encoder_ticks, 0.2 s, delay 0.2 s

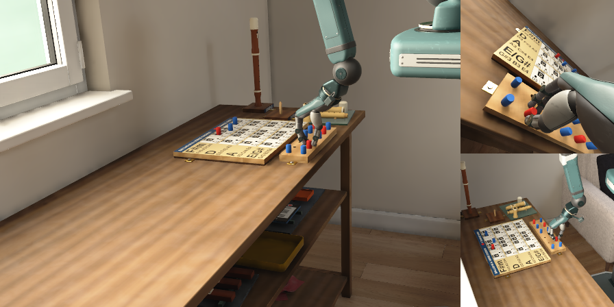R joints 7 61 135 -53 0, 426 -32 821, 0 0 -100, 99 -13 0, 10, tips 15 31 125, 24 58 126, 6 55 126. Torso joints 764. Base. Camera -202 1444 1318, 49 -81 -31, -86 -50 -7
2131,2740,3585,1443,2048,10,15,31,125,24,58,126,6,55,126,764,0,0,2048

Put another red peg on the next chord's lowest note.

2131,2725,3595,1449,2048,0,16,43,122,23,52,124,6,53,124,764,0,0,2048
